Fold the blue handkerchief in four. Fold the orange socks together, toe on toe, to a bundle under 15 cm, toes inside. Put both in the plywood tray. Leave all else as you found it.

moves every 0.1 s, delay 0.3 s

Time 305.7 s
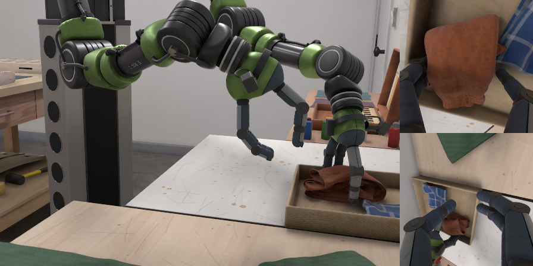C513 R533548433540591488409541508032t500475645i512524646m488524647e440523506 L572578472500600500506500400097t500557646i512443647m488443646e525503561

L499490501500502500500
L499488501
L500486502499502500500
L500482501499503500500
L500477502500504500500
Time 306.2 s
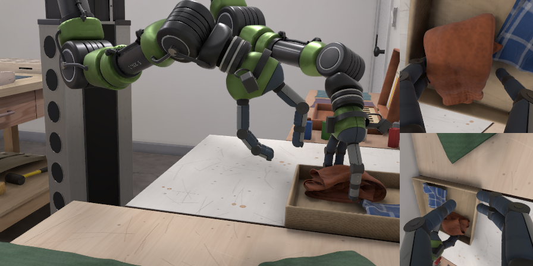C513 R533548433540591488409541508032t500475645i512524646m488524647e440523506 L572577471500600500505500400097t500557646i512443647m488443647e525503561

L501469501500505500500
L502462502500506500500
L506456503500507500500
L509454504500508500500
L511460504500507500500
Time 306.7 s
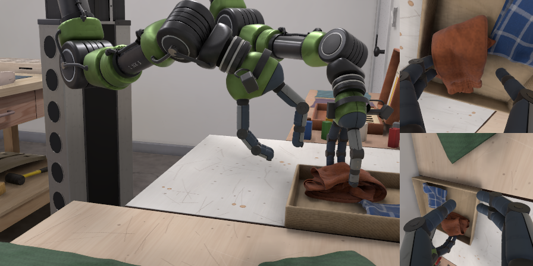C513 R533548433540591488409541508032t500475645i512524646m488524647e440523506 L572569472500600500500500400097t500557646i512443647m488443647e525504562

L510470503500505500500
L506483503
hold
L500496502500501500500
hold
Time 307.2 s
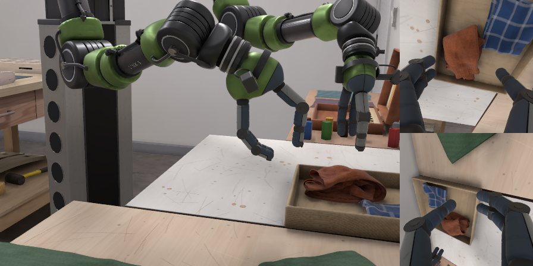C513 R533548433540591488409541508032t500475645i512524646m488524647e440523506 L576552472500600500491500400097t500557646i512443647m488443647e528502561

L499499501
hold
Rt500491500i500509500m500509500 L501499505
R499498501t500485500i500515500m500515500 L504499512
R502498504500499501500m500514500 L508498525
R507499509500498502500i500508500 L513497539
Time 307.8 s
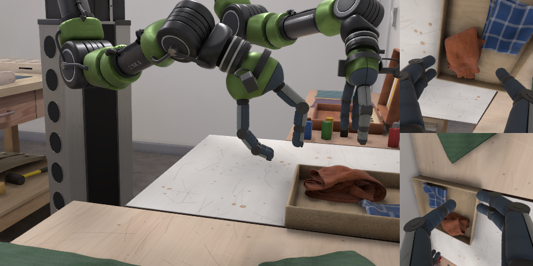C513 R533548433540591488409541508032t500475645i512524646m488524647e440523506 L576550472500600500489500401097t500557646i512443647m488443647e528502561

R516501518501496505500 L517497551
R525504528501493508500 L520496558
R532506536502491510500 L522496561
R536507540502490511500 L522496563
R537508543502490512500 L522496562
